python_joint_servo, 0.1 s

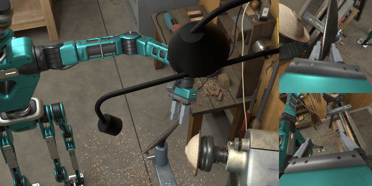R joints 89 43 -35 109 -58 89 -4, 343 -88 1315, 3 79 -61, 100 -7 -4, 94. L joints -60 88 79 65 -70 87 -89, 406 620 1110, 50 -28 -82, -81 -48 -33, 33. Torso joints 229. Camera 1223 304 2279, -63 14 -76, 24 97 -3
right.servo_j([1.557, 0.749, -0.610, 1.904, -1.006, 1.553, -0.067])
right.gripper.move(0.094)
left.servo_j([-1.040, 1.544, 1.372, 1.134, -1.225, 1.514, -1.549])
left.gripper.move(0.033)
torso.move(0.229)

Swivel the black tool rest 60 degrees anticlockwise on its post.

left.servo_j([-1.034, 1.528, 1.376, 1.163, -1.239, 1.505, -1.521])
